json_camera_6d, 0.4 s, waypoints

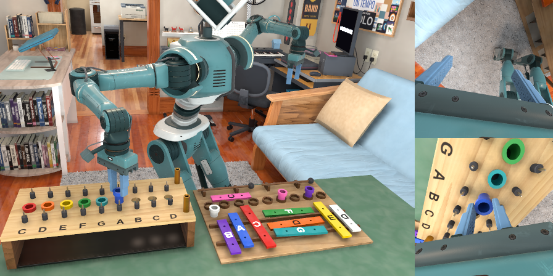R -249 144 1004, -6 91 41, -83 -27 49, 31. L 402 -278 1678, -6 91 41, -51 32 -80, 110. Base. Camera 704, 6 -91 -41
{"right": {"position": [-0.249, 0.144, 1.004], "rotation": [-0.557, 0.307, -0.772, -0.828, -0.273, 0.489], "gripper": 0.031}, "left": {"position": [0.402, -0.278, 1.678], "rotation": [0.858, 0.257, -0.445, -0.510, 0.324, -0.797], "gripper": 0.110}, "base": [0.000, 0.000, 0.000]}

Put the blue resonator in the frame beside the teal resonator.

{"right": {"position": [-0.250, 0.167, 1.014], "rotation": [-0.557, 0.308, -0.771, -0.828, -0.273, 0.489], "gripper": 0.025}, "left": {"position": [0.402, -0.278, 1.678], "rotation": [0.858, 0.258, -0.445, -0.510, 0.324, -0.797], "gripper": 0.110}, "base": [0.000, 0.000, 0.000]}
